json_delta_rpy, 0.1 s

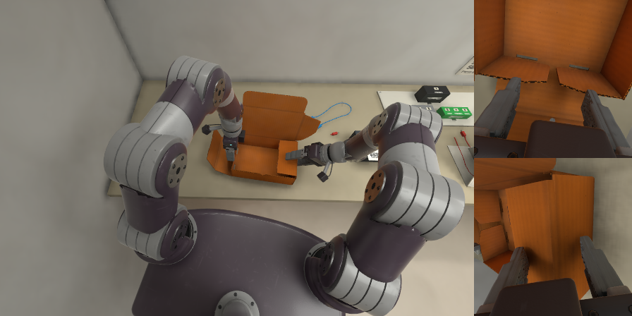R 452 -117 72, 10 68 -73, 16 -73 -66, 62. L 438 127 84, 0 0 -100, -100 -6 0, 74. Base. Camera 5 13 825, 47 10 -88, 22 -98 0

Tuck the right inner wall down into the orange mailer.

{"right": {"position": {"x": 1.6, "y": 2.0, "z": -0.7}, "rotation": {"roll": -3.5, "pitch": -0.2, "yaw": -0.5}}, "left": {"position": {"x": 0.0, "y": -0.3, "z": 0.0}, "grip": 0.79}}
